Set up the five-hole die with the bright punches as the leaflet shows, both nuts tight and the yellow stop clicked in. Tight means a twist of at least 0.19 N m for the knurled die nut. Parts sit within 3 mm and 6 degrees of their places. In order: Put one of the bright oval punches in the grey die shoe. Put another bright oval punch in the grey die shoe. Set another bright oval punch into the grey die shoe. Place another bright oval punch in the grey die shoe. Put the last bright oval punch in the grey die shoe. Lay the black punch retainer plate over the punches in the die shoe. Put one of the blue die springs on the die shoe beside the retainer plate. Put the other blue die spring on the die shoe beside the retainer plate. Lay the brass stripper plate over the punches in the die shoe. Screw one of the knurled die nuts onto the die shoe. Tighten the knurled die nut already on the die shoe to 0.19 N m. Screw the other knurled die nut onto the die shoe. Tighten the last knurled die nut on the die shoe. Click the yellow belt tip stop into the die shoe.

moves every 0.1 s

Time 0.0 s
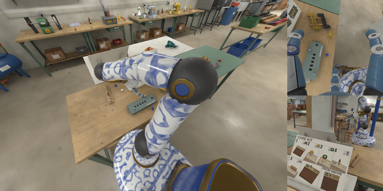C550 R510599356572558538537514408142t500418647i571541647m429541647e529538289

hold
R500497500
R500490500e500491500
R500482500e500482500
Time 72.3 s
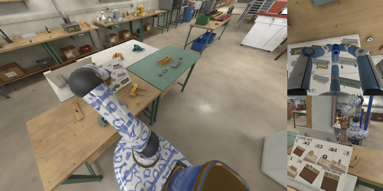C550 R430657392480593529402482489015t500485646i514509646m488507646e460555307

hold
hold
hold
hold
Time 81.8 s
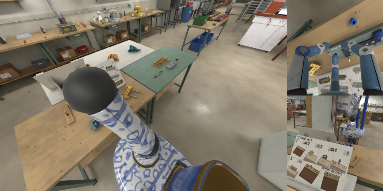C550 R451664341489599512402487514033t500476646i521512646m479512647e479540285

R480507477501484499500
R476515472502477499500
R477524473502476499500
R482528478501479499500
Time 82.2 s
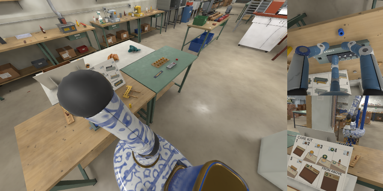C550 R442670331487599511402489486033t500476646i521512646m479512647e475542284

R489526487501486500500
R495520495500493501500
R500511499
hold
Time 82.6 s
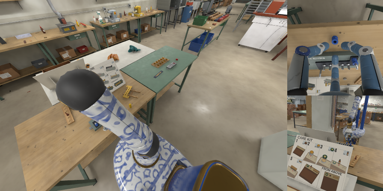C550 R439679327486599510404489474033t500476646i521512646m479512647e470545290

hold
R500499501500500500500
hold
hold
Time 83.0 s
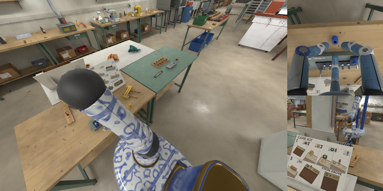C550 R439679327486599510404489473033t500476646i521512646m479512647e470545290

R500508500
R499517501
R498520502
R498518502
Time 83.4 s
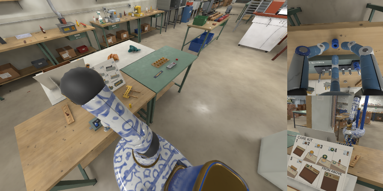C550 R439684328486599510404489473033t500476646i521512646m479512647e467548296

R499516501
R499514501
R500508501
R500502500
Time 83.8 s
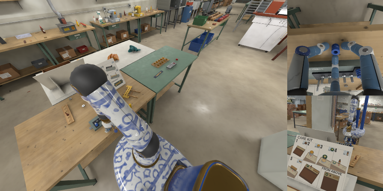C550 R438690328486599510404489474033t500476646i521512646m479512647e466551305

Rt500499501
hold
Rt500501501i498499500m503498500
Rt500504500i496498500m505497500
Rt500504500
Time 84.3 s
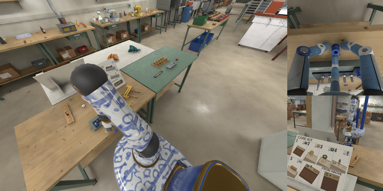C550 R438690328486598510404489473029t500477647i520511646m481511647e466551305

Rt500505500i496498500m505497500
Rt500504500i496498500m505497499
Rt500504500i496498500m505497499
Rt500504500i496498500m505497500
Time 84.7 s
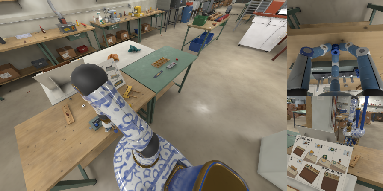C550 R438690328486598510404489473018t500483646i516509647m487508646e466551305

Rt500501500i499500500m501500500
Rt500503499i495497498m504498498
Rt500506497i491495495m508495495
Rt500508496i489493494m511493493
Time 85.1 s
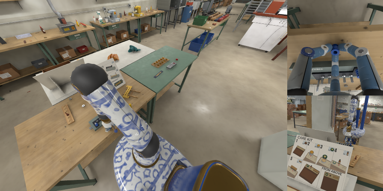C550 R438690328486598510404489473015t500484646i514508646m488507646e466551305

Rm510494494
hold
hold
R500490501m508494495e496495478
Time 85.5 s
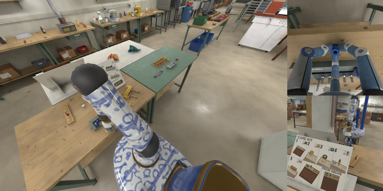C550 R438690328486599510404489474014t500484646i514508646m489507646e466551305

R498479504e496491461
R493467512501502501500
R490462524501505501500
R486463537501507501500
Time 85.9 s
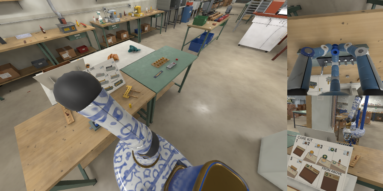C550 R435676335485598511403488477014t500484646i514508646m489507645e466546290

R482467545502507501500
R480473551502507500500
R479479553500507499500e476516509
R479489552496507495500
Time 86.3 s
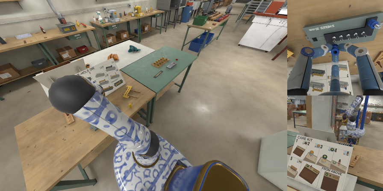C550 R427665356487598512401489487014t500484646i514508646m489507645e461550291

R481498545494505492500
R489510528495503493500
R497516510t500508496m507494496
R501511501
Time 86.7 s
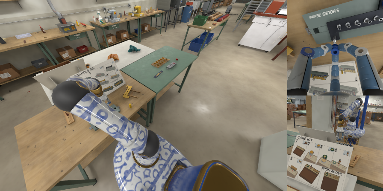C550 R424670365496600506400497492014t500484646i514508646m489507645e450561299

R500504499
hold
hold
R501504500499500499500
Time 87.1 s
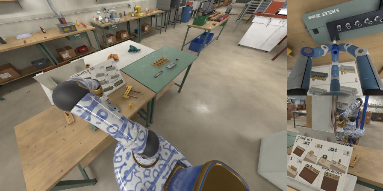C550 R424670365496600507400496492014t500484646i514508646m489507645e450561299

R502509500498500498500
R501511500
R501509500
hold
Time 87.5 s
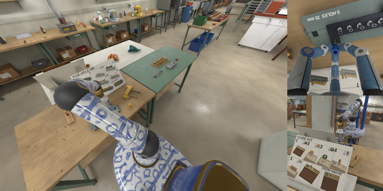C550 R424674365497600505400498492014t500484646i514508646m489507645e448563301

hold
hold
R500508499
R500517500
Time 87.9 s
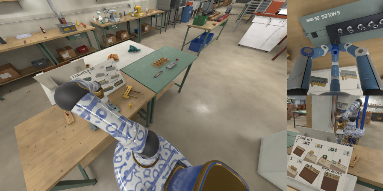C550 R424676365497600505400498492014t500484646i514508646m488507645e448564301

R500521500
R500519500
R501511500e495507502
Ri492493495m506494496
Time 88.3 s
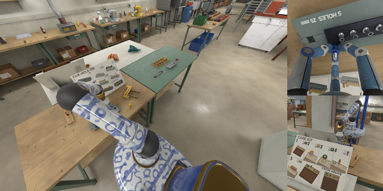C550 R424683365497600505400498492014t500484646i514508646m488507646e446568303

R500500500
R500500500
Rt500507497i494495497m505495497
Rt500502499i498498499m502499499
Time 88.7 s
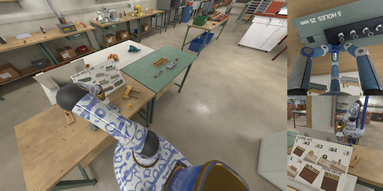C550 R424683365497600505400498492014t500484646i514508646m488506646e445568303

Rt500499500i501500500m500501500
Rt500499500i501501500m499501500
Rt500498500i502501500m498501500
Rt500498500i502501500m498501500
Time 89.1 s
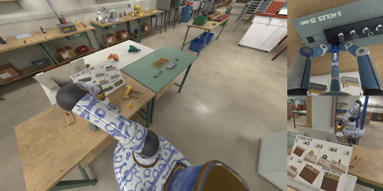C550 R424683365497600505400498492019t500481646i516509646m487508646e445568303

Rt500497500i502501500m497501500
Ri502501500m496502500
Ri502501500m496502500
Rt500499500
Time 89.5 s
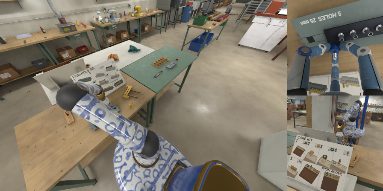C550 R424683365497600505400498492025t500479646i518510646m483510646e445568303

Ri501501500m498501501
Rm499501501
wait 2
R500489500t500496500i504502500m496502500
R501478500
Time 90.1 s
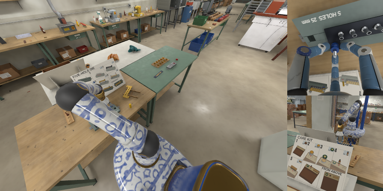C550 R424680365497600505400498492031t500476646i520512646m480512647e446567302

R508472498503501503500
R518473499506502506500
R531475510511504510500
R541480524514506512500e542468506
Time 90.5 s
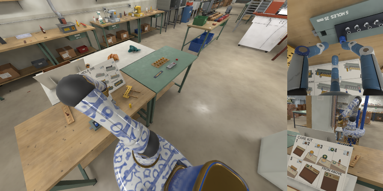C550 R433669368487598517401487495035t500474646i522513646m477513647e456556300

R545486535513508509500e535480515
R542491542509509505500e523492520
R537495548505510502500e510504525
R534498552503511500500e500511528
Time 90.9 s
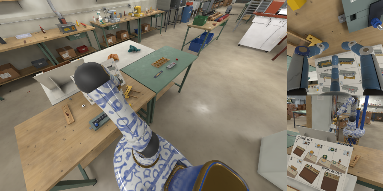C550 R449666387483594530402480506036t500474646i522513646m477513647e467551307

R531501553501511499500e494518530
R527503555500511499500e492525534
R521506558494510498500e487538541
R516509559488509496500e486551550
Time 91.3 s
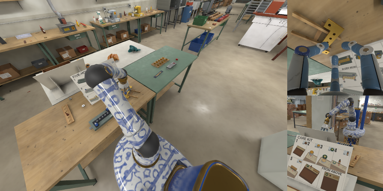C550 R460667410490596526404484522036t500474646i522513646m477513647e463561322

R507514552483507494500e491560554
R498516542481505494500e503566555
R495517528484503495500e510559545
R494518515490502497500
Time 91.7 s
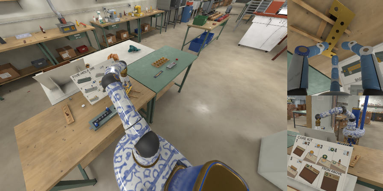C550 R460674424500600502405500531036t500474646i522513646m477513647e463587343

R495513506496501499500
R497506502499500501500
hold
R500499500
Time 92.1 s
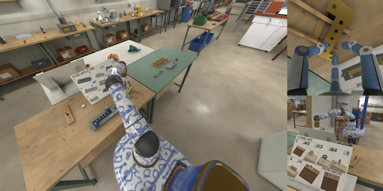C550 R459677425500600499405500531036t500474646i522513646m477513647e465593347

hold
hold
Rt500495500
Rt500494501
Rt500494501
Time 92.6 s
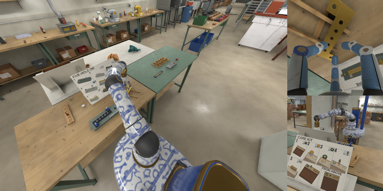C550 R459677425500600500405500531038t500471647i522513646m477513647e465593347

Rt500493501
Rt500494500
Rt500494500
Rt500494500
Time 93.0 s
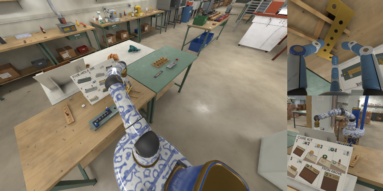C550 R459676425500600500405500531043t500463647i522513646m477513647e465593347

Rt500494500
Rt500494500
Rt500494500
Rt500494499
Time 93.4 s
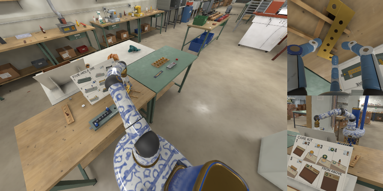C550 R459676425500600500405500531048t500456647i522513646m477513647e465593347

hold
R500501500
R500508498t500499500
R499516496500499500500
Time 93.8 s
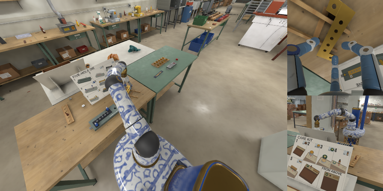C550 R459678425500600500405500531051t500452646i522513646m477513647e465593347

R499519496
R499518498
R500516499
R500514500
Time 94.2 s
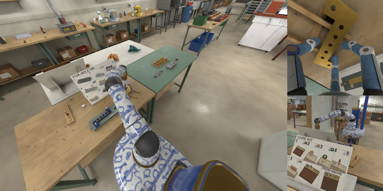C550 R459685424500600500405500530051t500451647i522513646m477513647e464596348

R500508500
R500502500
hold
hold
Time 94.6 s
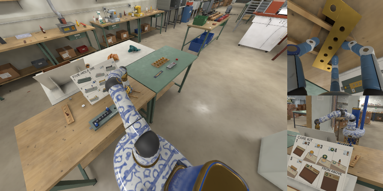C550 R459688424500600500405500530051t500451647i522513646m477513647e464597348

Rt500511500
Rt500505503
Rt500505503
Rt500505503
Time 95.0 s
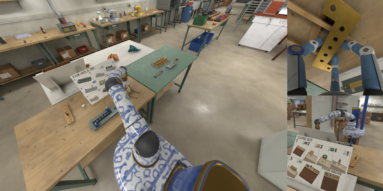C550 R459687424500600500405500530047t500457649i522513646m477513647e464597348

Rt500508501
Rt500510500
Rt500511500
Rt500511499i501500500
